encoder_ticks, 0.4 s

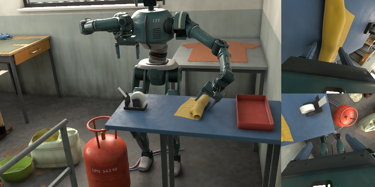R joints 100 20 -83 99 -79 99 -100, 415 -31 267, 0 0 -100, 0 -100 0, 110. L joints 56 55 -59 50 108 -89 -19, 489 416 38, -7 -56 -82, -10 -82 57, 72. Torso joints 437. Base. Camera 1978 623 769, -86 -33 -40, -33 94 -7
3182,2281,1107,3170,1145,3175,906,110,2681,2672,1372,2620,3272,1033,1835,72,437,0,0,2048

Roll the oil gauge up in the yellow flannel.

3182,2280,1107,3170,1145,3175,906,110,2677,2661,1370,2605,3266,1038,1827,36,437,0,0,2048
